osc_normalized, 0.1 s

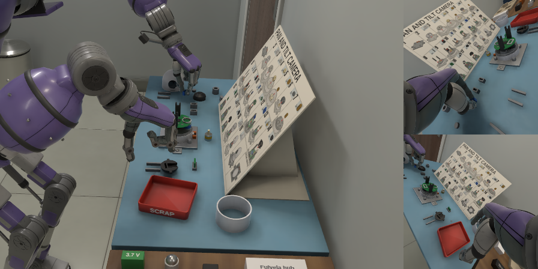R 536 -246 153, 0 0 -100, 82 57 -1, 46, tips 15 5 124, 15 88 125, 7 44 74, -10 40 66. L 506 231 42, 1 0 -100, -93 38 -1, 0, tips 15 -38 124, 16 -57 126, 6 -44 66, -10 -42 58. Base. Camera 721 -887 633, -11 83 -55, 98 17 6

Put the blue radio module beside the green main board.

[0.000, 0.000, 0.000, 0.000, 0.000, 0.000, 0.04, 0.000, 0.000, 0.000, 0.000, 0.000, 0.000, 0.000, 0.000, 0.000, 0.000, 0.000, 0.000, 0.006, -0.107, 0.066, -0.003, 0.010, 0.071, 1.00, 0.000, 0.000, 0.000, 0.000, 0.000, 0.000, 0.000, 0.000, 0.000, 0.000, 0.000, 0.000, 0.000, 0.000, 0.000]
